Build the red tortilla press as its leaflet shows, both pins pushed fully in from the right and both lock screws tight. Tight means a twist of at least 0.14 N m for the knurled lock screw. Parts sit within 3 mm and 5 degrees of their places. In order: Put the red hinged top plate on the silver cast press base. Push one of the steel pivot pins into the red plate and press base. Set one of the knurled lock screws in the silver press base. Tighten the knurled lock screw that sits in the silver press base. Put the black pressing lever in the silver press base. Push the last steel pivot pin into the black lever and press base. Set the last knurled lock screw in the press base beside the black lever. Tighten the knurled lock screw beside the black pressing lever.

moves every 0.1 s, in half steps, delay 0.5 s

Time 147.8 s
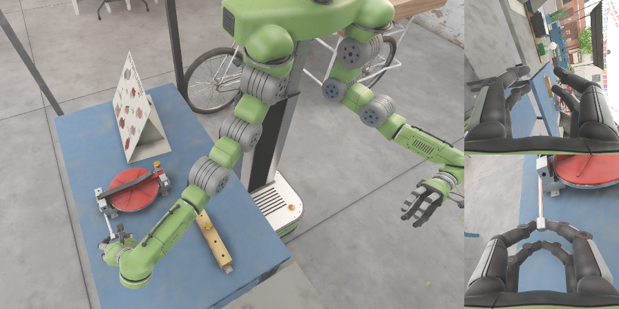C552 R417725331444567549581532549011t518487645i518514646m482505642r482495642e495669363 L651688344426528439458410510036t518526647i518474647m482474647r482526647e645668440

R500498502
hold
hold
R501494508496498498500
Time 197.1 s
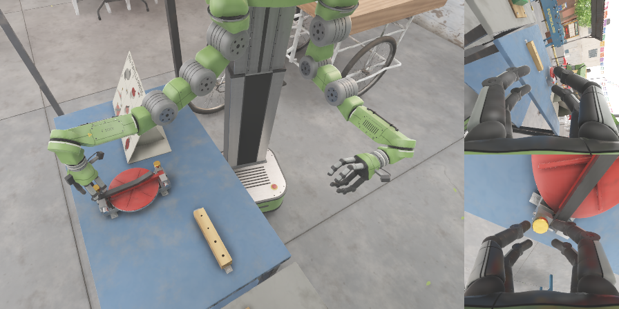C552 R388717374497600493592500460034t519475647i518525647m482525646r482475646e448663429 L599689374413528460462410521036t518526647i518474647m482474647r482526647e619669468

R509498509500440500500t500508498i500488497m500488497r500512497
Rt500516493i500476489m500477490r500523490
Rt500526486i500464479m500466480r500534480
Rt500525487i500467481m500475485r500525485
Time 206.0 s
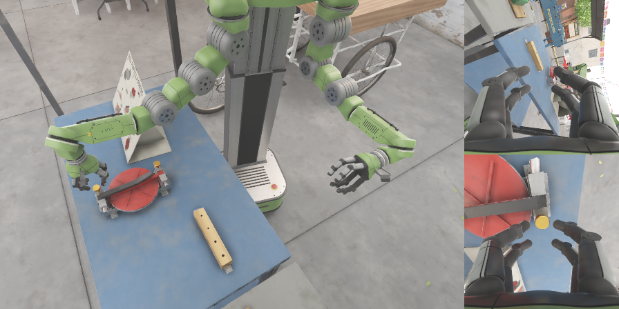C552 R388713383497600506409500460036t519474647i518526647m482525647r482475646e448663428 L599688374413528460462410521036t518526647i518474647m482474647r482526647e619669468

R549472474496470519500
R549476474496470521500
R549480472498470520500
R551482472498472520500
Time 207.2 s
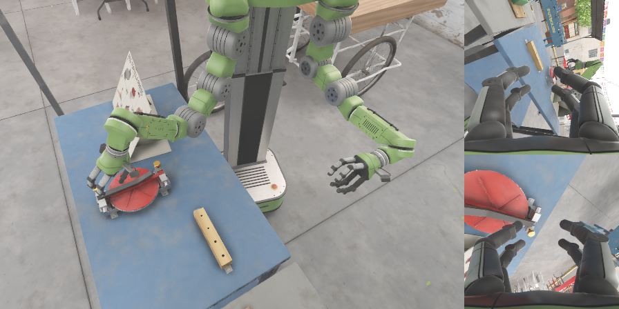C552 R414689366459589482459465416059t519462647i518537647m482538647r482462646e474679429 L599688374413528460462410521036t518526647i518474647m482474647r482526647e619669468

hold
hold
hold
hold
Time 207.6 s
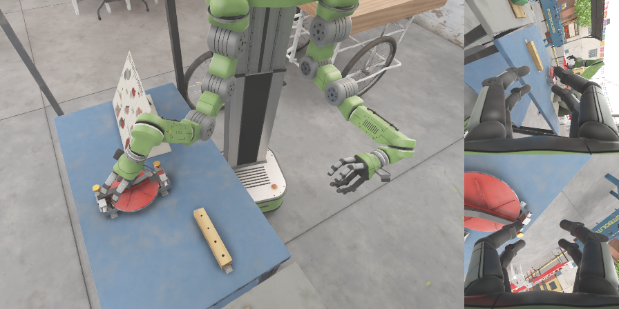C552 R424686360448582475481461410059t519462647i518537647m482538647r482462646e482683429 L599688374413528460462410521036t518526647i518474647m482474647r482526647e619669468

hold
R500500502
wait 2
R500498502
hold
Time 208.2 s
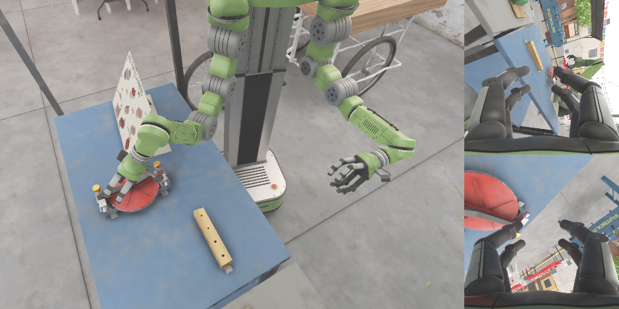C552 R425686359447581474485461409059t519462647i518537647m482538647r482462646e483684429 L599688374413528460462410521036t518526647i518474647m482474647r482526647e619669468

hold
hold
hold
hold
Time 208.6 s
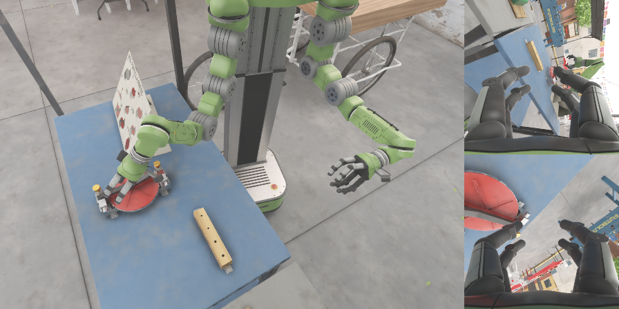C552 R425686359447581474485461409059t519462647i518537647m482538647r482462646e483684429 L599688374413528460462410521036t518526647i518474647m482474647r482526647e619669468

hold
hold
hold
hold
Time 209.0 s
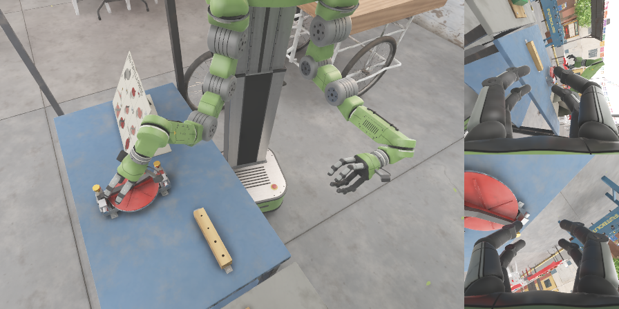C552 R425686359447581474485461409059t519462647i518537647m482538647r482462646e483684429 L599688374413528460462410521036t518526647i518474647m482474647r482526647e619669468

hold
hold
hold
hold
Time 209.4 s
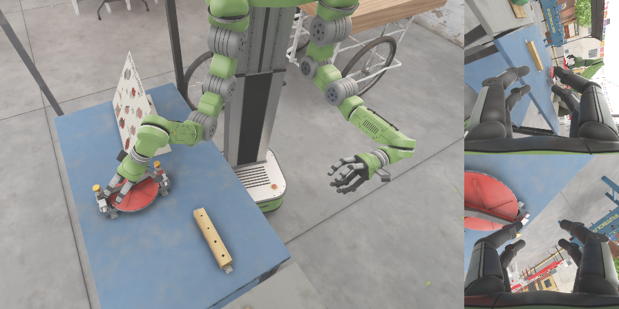C552 R425686359447581474485461409059t519462647i518537647m482538647r482462646e483684429 L599688374413528460462410521036t518526647i518474647m482474647r482526647e619669468

done
